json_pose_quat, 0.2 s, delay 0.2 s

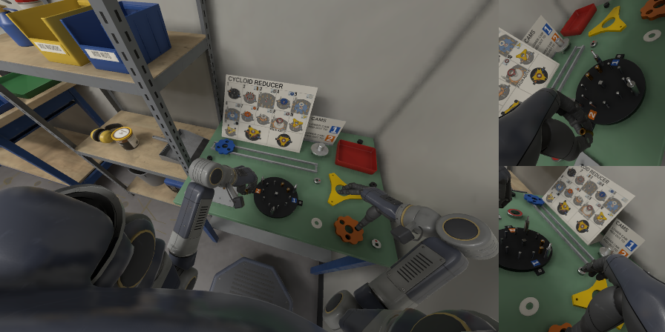R 390 -238 128, 4 25 -97, 86 48 16, 96, tips 15 -12 123, 21 106 124, 4 106 125, -13 107 122, -28 104 102. L 380 110 83, 0 1 -100, -79 61 0, 3, tips 16 -38 124, 23 -54 124, 6 -56 126, -10 -41 57, -22 -41 52. Base. Head 16 54. Camera 103 20 643, 56 16 -81, 28 -96 0
{"right": {"position": [0.390, -0.238, 0.128], "rotation": [0.048, -0.495, -0.859, -0.120], "gripper": 0.096, "thumb": [0.015, -0.012, 0.123], "index": [0.021, 0.106, 0.124], "middle": [0.004, 0.106, 0.125], "ring": [-0.013, 0.107, 0.122], "little": [-0.028, 0.104, 0.102]}, "left": {"position": [0.380, 0.110, 0.083], "rotation": [0.003, -0.443, 0.896, 0.004], "gripper": 0.003, "thumb": [0.016, -0.038, 0.124], "index": [0.023, -0.054, 0.124], "middle": [0.006, -0.056, 0.126], "ring": [-0.010, -0.041, 0.057], "little": [-0.022, -0.041, 0.052]}, "base": [0.000, 0.000, 0.000], "head": [0.279, 0.941]}

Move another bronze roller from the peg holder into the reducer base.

{"left": {"position": [0.405, 0.020, 0.087], "rotation": [0.002, -0.218, 0.976, -0.001], "gripper": 0.000, "thumb": [0.016, -0.048, 0.120], "index": [0.022, -0.050, 0.123], "middle": [0.006, -0.049, 0.122], "ring": [-0.010, -0.042, 0.056], "little": [-0.022, -0.042, 0.051]}}
